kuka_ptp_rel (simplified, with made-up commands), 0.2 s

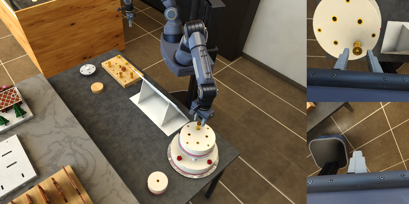R joints 23 20 -12 112 -20 39 -19, 353 -417 204, 0 0 -100, 0 -100 0, 0. L joints 57 27 -31 71 12 65 -61, 168 710 271, 0 0 -100, 42 -91 0, 39. Torso joints 588. Base. Camera 567 1359 1235, -15 -65 -75, -97 22 0

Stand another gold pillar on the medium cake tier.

R: GRIP(0.5)
L: PTP_REL {A1 -3.92, A2 -2.83, A3 -0.56, A4 1.47, A5 -2.32, A6 1.25, A7 3.38}
